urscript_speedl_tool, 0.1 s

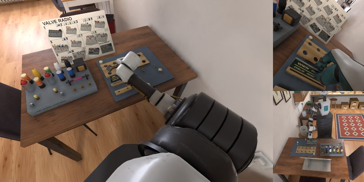R -80 598 575, -5 99 9, -42 -10 90, 0, tips 14 38 124, 24 52 126, 6 53 125, -9 40 60, -21 40 54. Base. Head -49 53. Camera 698, 2 81 59, 100 -2 0

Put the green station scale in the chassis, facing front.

speedl(in_tool([0.144, -0.022, -0.096, 0.00, -0.05, 0.58]), a=5)
rq_move(255)
set_thumb([0.000, 0.000, 0.000])
set_index([0.000, 0.000, 0.000])
set_middle([0.000, 0.000, 0.000])
set_ring([-0.004, 0.005, -0.016])
set_little([-0.002, 0.002, -0.012])
set_base([0.000, 0.000, 0.00])
set_head([0.00, 0.00])
